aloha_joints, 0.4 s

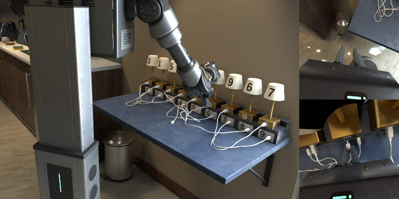R joints 20 26 0 76 -58 -71 85, 558 -452 88, 29 -19 -94, -54 -84 0, 12. L joints 30 73 -66 130 -29 -41 89, 411 332 199, 53 -22 -82, -39 -92 0, 25. Torso joints 923. Base. Camera -891 -546 604, 91 26 -33, 29 -96 3
[0.532, 1.267, -1.156, 2.270, -0.508, -0.717, 1.547, 0.23, 0.351, 0.461, 0.003, 1.334, -1.004, -1.246, 1.490, 0.11, 0.923, 0.000, 0.000, 0.000]

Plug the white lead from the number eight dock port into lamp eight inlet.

[0.538, 1.261, -1.156, 2.267, -0.520, -0.718, 1.555, 0.23, 0.402, 0.486, -0.041, 1.244, -0.940, -1.196, 1.436, 0.06, 0.923, 0.000, 0.000, 0.000]
